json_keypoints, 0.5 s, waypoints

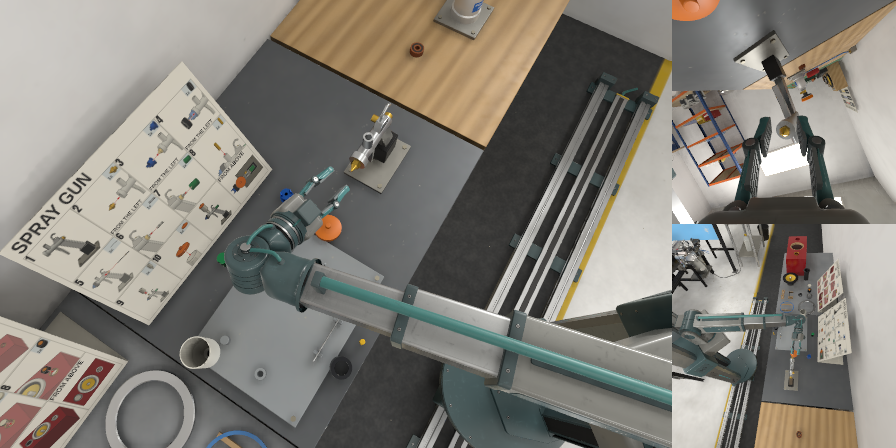R 441 -530 150, -74 -58 -33, 45 -80 40, 33. Base. Camera 518 -224 856, -8 -31 -95, -96 26 0
{"arm": {"points": [530.0, -460.0, 189.7, 429.0, -508.4, 139.3, 452.6, -550.7, 160.2]}, "base": [0.0, 0.0, 0.000]}

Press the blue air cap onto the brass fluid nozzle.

{"arm": {"points": [546.8, -536.6, 209.7, 496.6, -540.8, 97.0, 506.3, -596.4, 109.6]}, "base": [-0.1, -0.1, 0.000]}
